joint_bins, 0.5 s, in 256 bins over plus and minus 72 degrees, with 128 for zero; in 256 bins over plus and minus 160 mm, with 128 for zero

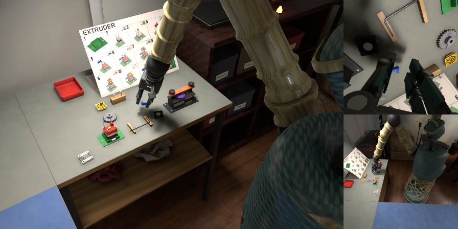R joints 148 2 -25 125 69 -10 -1, 629 -459 76, 31 -15 -94, 95 8 31, 28. Torso joints 557. Base. Camera 293 447 895, 17 -71 -68, -97 -26 2

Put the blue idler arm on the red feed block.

122 125 119 128 152 120 176 65 128 128 128 128
